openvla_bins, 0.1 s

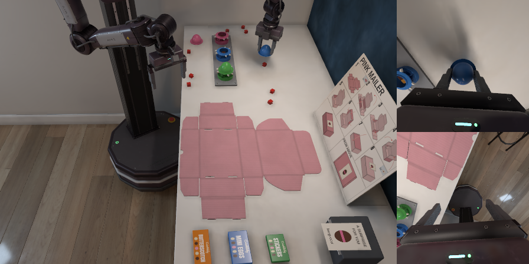R -109 -192 1115, 0 66 75, -86 38 -33, 110. L 314 -383 1418, 1 66 75, 87 37 -33, 50. Base. Camera 1698, -1 -66 -75

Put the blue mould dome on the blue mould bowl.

129 128 128 128 128 128 255 129 128 129 128 128 128 111 128 124 128
